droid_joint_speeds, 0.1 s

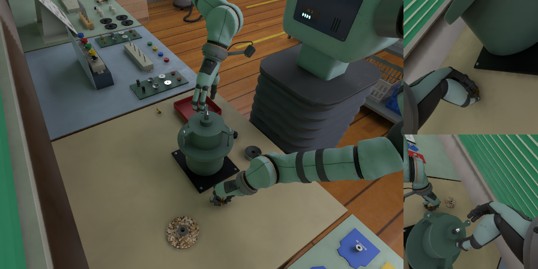R joints 92 42 -90 110 73 -69 95, 462 -3 264, -1 0 -100, 91 42 -1, 52, tips 12 7 105, 20 71 105, 6 72 105. L joints 57 44 -92 81 41 -28 63, 501 157 12, 0 -1 -100, -86 51 -1, 6, tips 13 -30 104, 20 -48 105, 5 -49 105. Torso joints 356. Base. Camera 761 421 686, -38 -57 -73, -84 54 2

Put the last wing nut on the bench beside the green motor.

[0.01, -0.02, 0.01, -0.01, 0.02, -0.02, 0.01, 0.35, 0.000, 0.000, 0.000, 0.000, 0.000, 0.000, 0.000, 0.000, 0.000, 0.00, 0.00, 0.00, 0.00, 0.00, 0.00, 0.00, 0.89, 0.000, 0.000, 0.000, -0.001, -0.011, 0.003, 0.002, -0.010, 0.001, 0.000, 0.000, 0.000, 0.00]
